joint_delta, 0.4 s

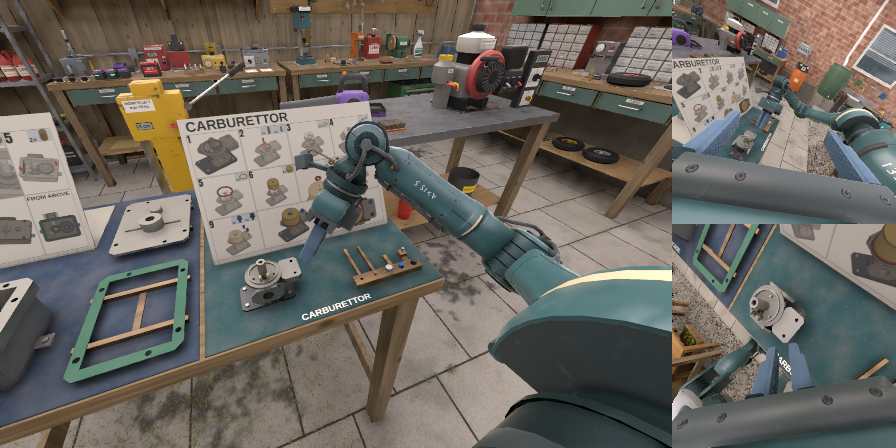R joints 48 45 -31 110 -92 99 8, 438 -173 97, 3 50 -87, 68 -65 -34, 15. L joints 53 32 -2 106 -64 87 -11, 414 144 354, 2 -99 -16, -97 -5 22, 110. Torso joints 352. Base. Camera 105 -42 430, 69 -39 -61, -49 -87 0

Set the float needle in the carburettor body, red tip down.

R570610377517523529827500 L501500500500500500501500
